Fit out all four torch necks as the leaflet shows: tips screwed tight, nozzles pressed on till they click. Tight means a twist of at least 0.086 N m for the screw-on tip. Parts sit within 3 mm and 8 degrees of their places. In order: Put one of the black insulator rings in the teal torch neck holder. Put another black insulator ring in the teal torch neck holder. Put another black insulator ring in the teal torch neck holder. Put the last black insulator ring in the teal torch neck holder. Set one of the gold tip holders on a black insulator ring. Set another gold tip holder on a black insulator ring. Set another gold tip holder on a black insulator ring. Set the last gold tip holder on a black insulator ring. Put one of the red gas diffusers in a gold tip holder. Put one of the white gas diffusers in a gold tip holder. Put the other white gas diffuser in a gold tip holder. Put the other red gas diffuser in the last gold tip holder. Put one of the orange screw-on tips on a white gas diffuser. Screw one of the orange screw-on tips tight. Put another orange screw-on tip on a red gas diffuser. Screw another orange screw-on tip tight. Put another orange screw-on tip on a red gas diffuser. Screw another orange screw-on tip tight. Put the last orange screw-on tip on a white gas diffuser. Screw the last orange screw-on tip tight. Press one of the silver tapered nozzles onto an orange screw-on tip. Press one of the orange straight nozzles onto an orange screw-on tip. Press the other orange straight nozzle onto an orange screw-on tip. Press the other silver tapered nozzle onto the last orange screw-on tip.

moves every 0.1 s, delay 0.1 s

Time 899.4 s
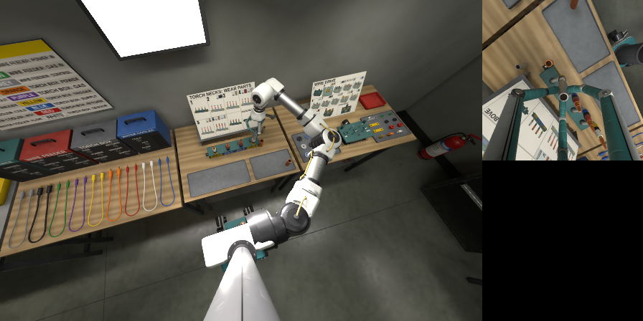C566 R520712392497600498426497433019t500486699i514509699m485509699e592657341

R499512498
R499508499
R499506499
R500503499
Rt500508498i486493495m515494495
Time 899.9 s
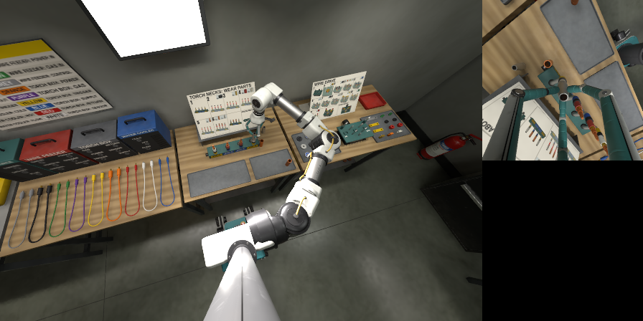C566 R520716392497600498426497433019t500486699i514509699m485509699e592659341

hold
hold
R499504498t500511497i482491493m518492493
R499508498t500520493i472485487m528486487
R499511498t500524490i466482483m534482483
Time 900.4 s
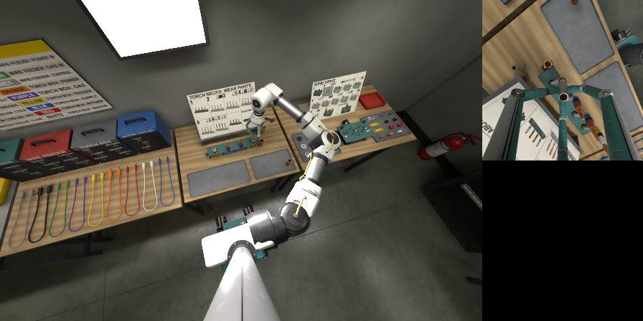C566 R520717392497600498426497433019t500486699i514509699m486509699e592659341

R499512499
R499512499t500523491i466481483
R499515499m533481484
R499515499
R499512499
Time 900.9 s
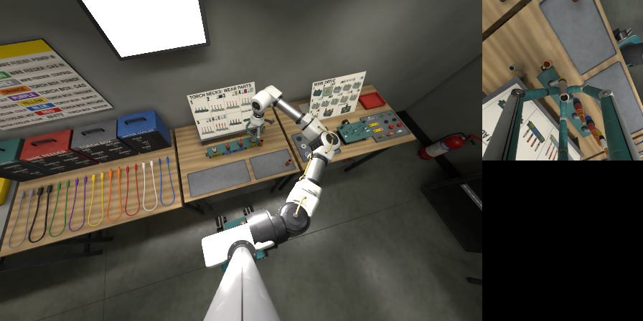C566 R520721392497600498426497433017t500488698i514509699m487509698e593661341

R499509499
hold
hold
R499504498
R499500498
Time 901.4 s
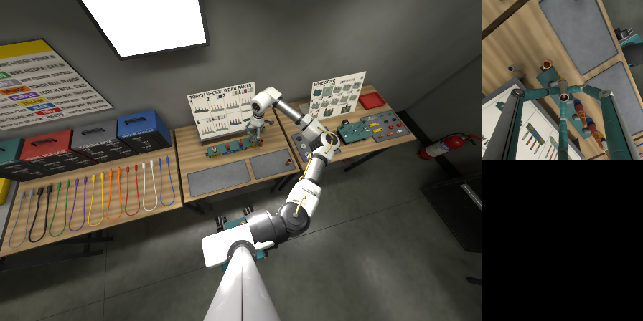C566 R520722393497600499426497433018t500487698i514509698m487509698e593661342

R499497498
R499495498
hold
hold
R499496498
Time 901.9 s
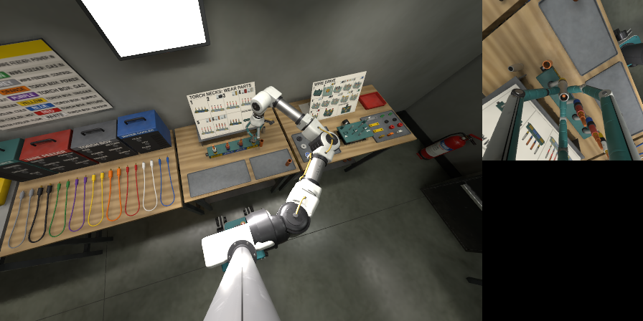C566 R520721392497600498426497433017t500487698i513509699m487509698e593661340

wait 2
R499497498t500511496i482490493m518490493
R499498498t500499500i500500501m500500501
Ri501500500m499500500
Rt500499500i501501500m499501500
Rt500499500i501501499m499501499
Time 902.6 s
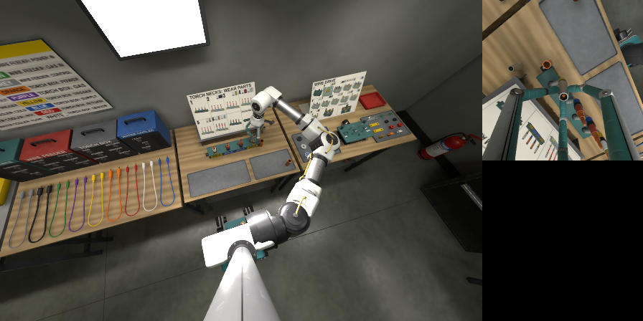C566 R520721392497600498426497433023t500484698i516510699m484510699e593661340

Rt500498499i502501499m498501499
Rt500491500i506503500m494503500
Rt500491501
hold
Rt500498501
R500500499
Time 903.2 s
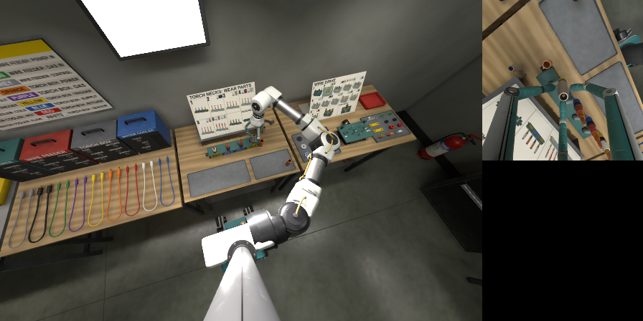C566 R520721392497600498426497433038t500474699i521513699m479513699e593661341

Ri501500500
hold
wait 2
R499491498t500498500i501501500m498500500
R501482499500501500500
R506470502500503500500
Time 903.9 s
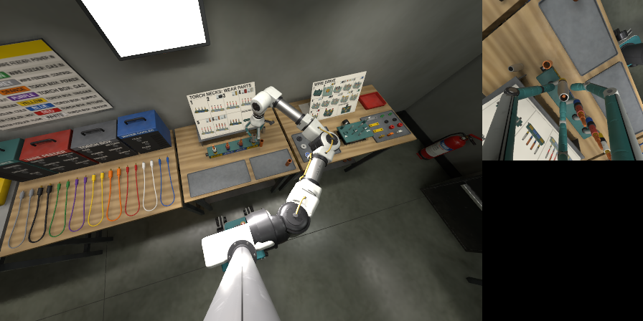C566 R520720392497600498426497433040t500473699i523513699m477513699e593660341

R513465505500506499500
R522475510500508499500
R529493514500510499500
R530520515501512499500
R527542513501514499500
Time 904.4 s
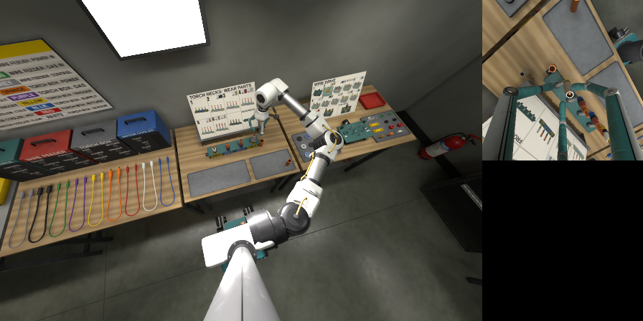C566 R528712396498600498419497441042t500472699i523514699m477513699e596657339

R520557509501515498500
R514562506501515498500e507518493
R508557503501513499500
R504548501501510499500
R501535499501506500500
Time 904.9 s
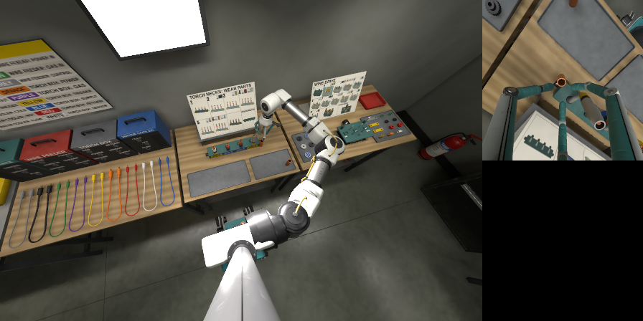C566 R536737400500600499409499460042t500472699i523514699m477513699e598665336

R499524498
R499513499501502500500
hold
hold
hold
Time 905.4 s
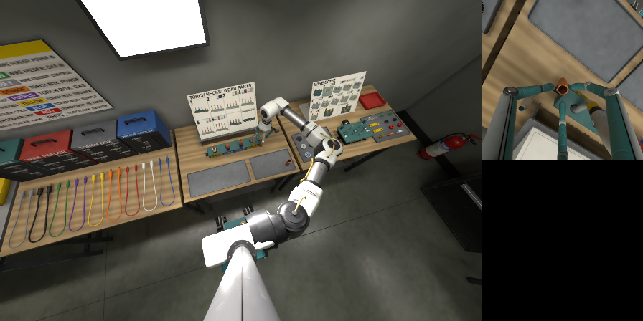C566 R536744400500600500407500463042t500472699i523514699m477513699e598667336

hold
hold
hold
R499497499
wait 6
R499506498
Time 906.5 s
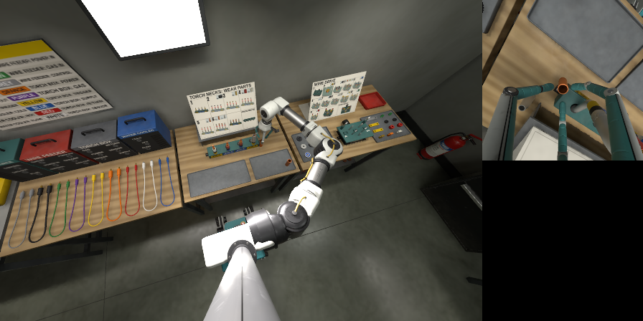C566 R536743400500600500407500463042t500472699i523514699m477513699e598667336

R499513498
R499520498
R499521498
R499519498
R499514499t500503500i498499500m502499500
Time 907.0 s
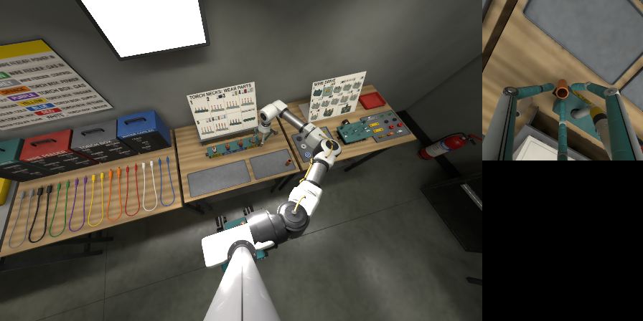C566 R535751399500600500407500463041t500473699i523514699m477513699e597670336

R500508499t500505500i497497500m503498500
R500504499t500505500i497497500m503498500
Rt500505500i497498500m503498500
Rt500505500i496498500m503498500
Rt500505500m503498500
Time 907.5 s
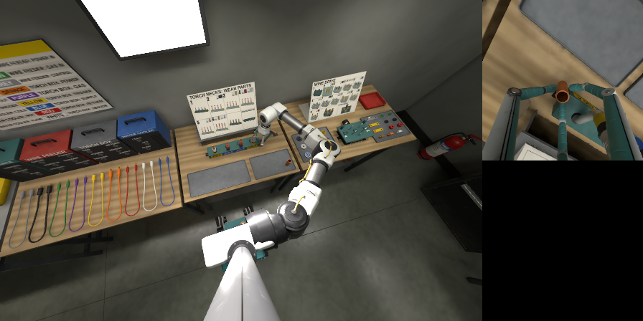C566 R535753400500600500407500463029t500480699i518510699m481510699e597671336

Rt500505500i496498500m503498500
Rt500501500i496498500m503499500
Rt500501500i499500500m500501500
R499495499t500505498i495497498m505497498
R499490499t500510497i490494497m510494497
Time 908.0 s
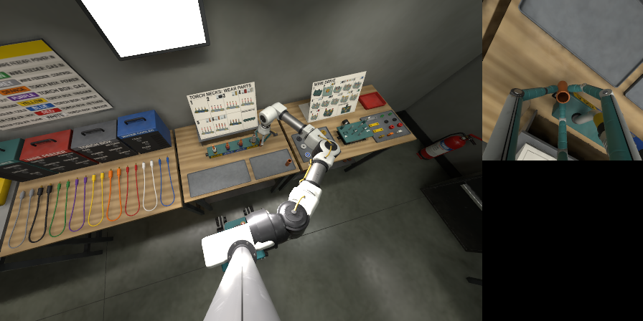C566 R535753400500600500407500463024t500483700i516510699m483510699e597671336

R499483499t500512496i487492495m514492495
R499478498t500510497i487492495
R499475498
R499474498i487493495
R498471498
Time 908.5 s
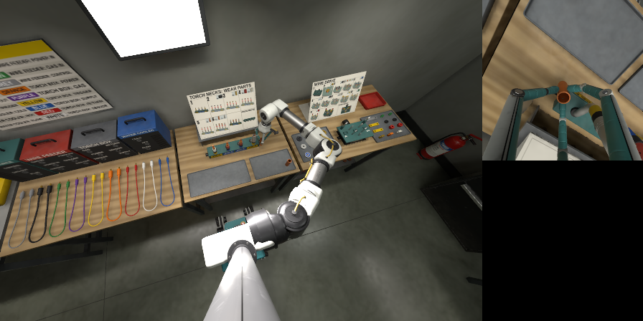C566 R535745400500600500407500463022t500485699i515509699m484509699e598668336

R497468498
R495460497
R493449497
R491440496
R489434495
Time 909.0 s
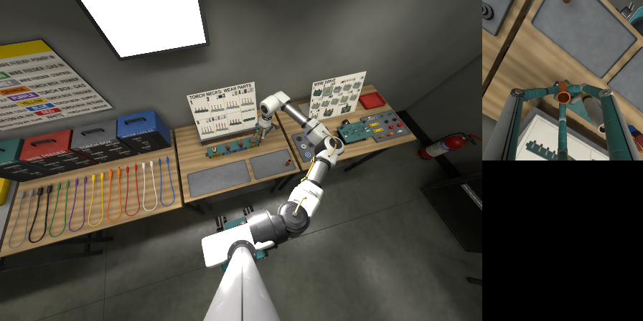C566 R533728399500600500407500463022t500485699i515509699m484509699e597662337

R487432494
R486431493e489474509
R483431492e486471510
R481431491e486463509
R477434489i486494495
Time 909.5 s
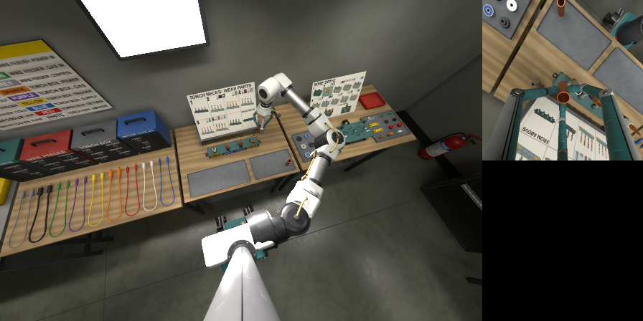C566 R527698396500600500407500463022t500485699i515509699m484509699e593651341

R473436488e482449506
R467444486e482448503
R462454484e479452503
R458477482e479468504
R457503482e481486506
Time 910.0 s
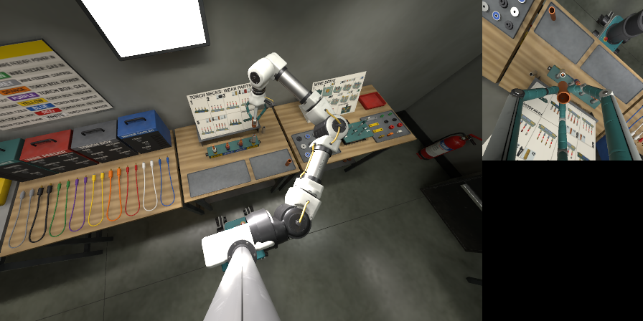C566 R512679391500600500407500463022t500485699i515509699m483509699e584632343

R460527484
R465543485
R473549488
R480546491
R486537493
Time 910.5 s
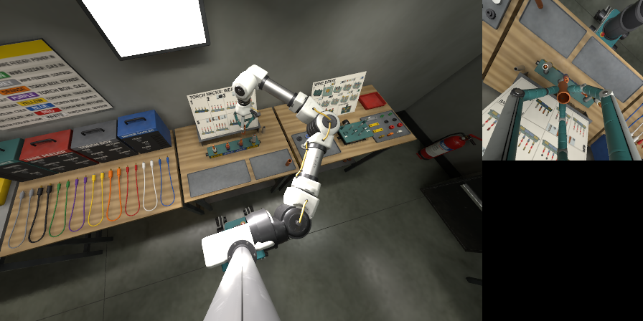C566 R501695387500600500407500463022t500485699i515509699m483509699e579635347

R491526495
R495516496
hold
R499502498i487493495m515493495
hold
